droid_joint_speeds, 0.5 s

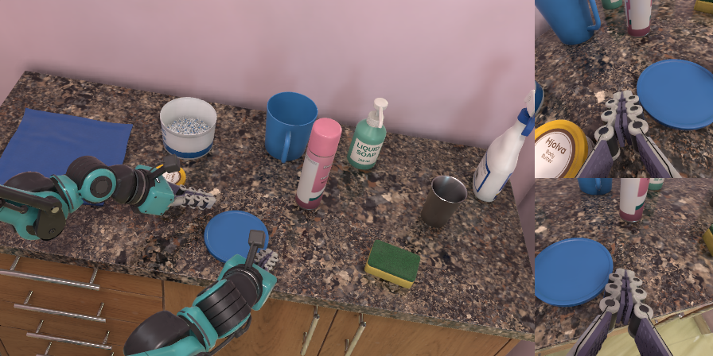R joints -7 27 137 26 40 154, 697 -19 39, 72 38 -58, 40 -91 -10, 0. L joints 3 23 141 20 37 159, 677 161 38, 81 -16 -57, -16 -99 6, 0. Torso joints 27. Camera 252 -412 903, 48 47 -74, 78 -61 12

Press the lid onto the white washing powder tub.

[-0.05, 0.05, 0.06, -0.05, -0.02, 0.07, 1.00, -0.06, 0.06, 0.06, -0.07, -0.02, 0.09, 1.00, 0.000]
